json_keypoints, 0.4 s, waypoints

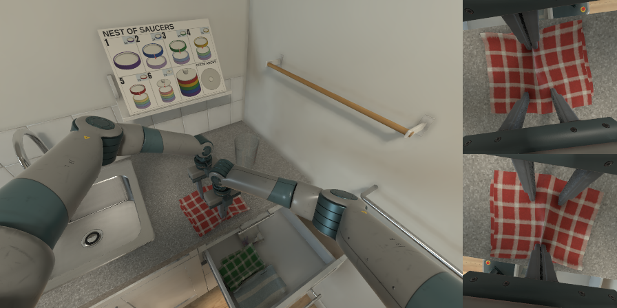R 585 129 926, 4 3 -100, 66 -75 0, 2. L 677 212 925, -5 -5 -100, -67 75 0, 54. Base. Head 10 42. Camera 140 16 1671, 73 13 -67, 17 -99 0
{"right": {"points": [580.1, 125.3, 1045.8, 577.7, 137.5, 926.0, 592.3, 120.9, 926.0]}, "left": {"points": [683.3, 218.1, 1044.9, 652.5, 239.7, 925.1, 701.7, 184.7, 925.3]}, "base": [0.0, 0.0, 0.000], "head": [0.173, 0.734]}

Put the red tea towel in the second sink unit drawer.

{"right": {"points": [580.2, 125.4, 1045.7, 578.4, 136.9, 925.9, 591.7, 121.7, 925.9]}, "left": {"points": [683.9, 218.6, 1046.4, 635.9, 259.3, 926.6, 719.3, 165.9, 926.9]}, "base": [0.1, 0.1, 0.000], "head": [0.171, 0.734]}
